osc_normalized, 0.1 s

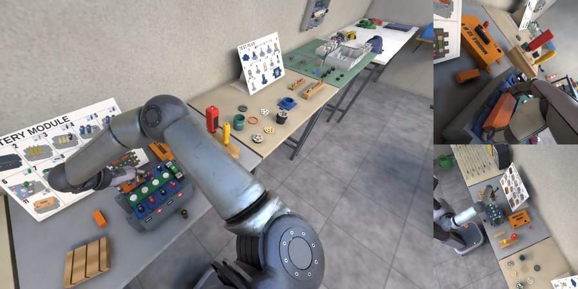R 503 -82 117, 0 -1 -100, -9 -100 1, 56, tips 12 4 105, 19 73 105, 5 73 105, -8 36 47. Base. Head -48 49. Camera 99 -58 642, 44 -50 -75, -75 -66 0

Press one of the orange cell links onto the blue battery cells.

[0.002, -0.001, 0.030, 0.000, 0.000, 0.000, -0.01, 0.000, 0.000, 0.000, 0.000, 0.000, 0.000, 0.000, 0.000, 0.000, 0.000, 0.000, 0.000, 0.000, 0.000, 0.000, 0.000, 0.000]
